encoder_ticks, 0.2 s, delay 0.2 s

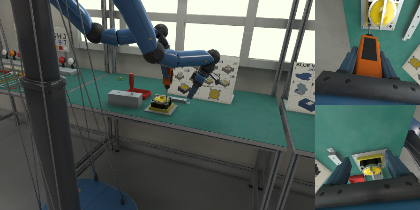R joints 37 21 69 16 -105 -133, 449 -422 124, -5 37 -93, -99 -13 0, 80. L joints -56 36 63 8 -87 -34, 394 -302 219, 0 -25 -97, 100 0 0, 46. Torso joints 830. Base. Camera -693 -817 567, 81 43 -40, 48 -88 3
2472,2284,2830,2231,852,537,80,1414,2454,2768,2139,1056,1662,46,830,0,0,2048

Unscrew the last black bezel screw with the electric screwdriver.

2472,2288,2824,2231,852,537,80,1415,2454,2748,2135,1069,1661,37,829,0,0,2048
